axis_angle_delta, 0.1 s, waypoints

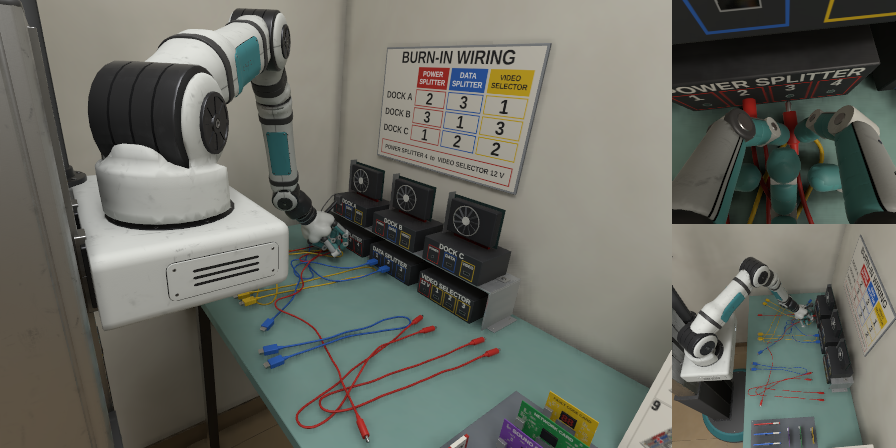R 601 380 818, 68 -6 -73, -65 -51 -56, 20, tips 0 -6 140, 18 4 141, 16 22 108, 12 -17 93, -25 -8 108. Base. Camera -40 -470 1305, 55 75 -36, 82 -58 6

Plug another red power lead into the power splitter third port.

position: 0.1 -0.1 0.1; rotation: -0.01 0.97 -0.25 5.4; gripper: 1.8; thumb: 0.0 0.9 -0.7; index: -1.5 -1.1 -0.6; middle: 0.0 0.0 0.0; ring: 0.0 0.0 0.0; little: 0.0 -0.1 0.1
base: 0.0 0.0 0.0
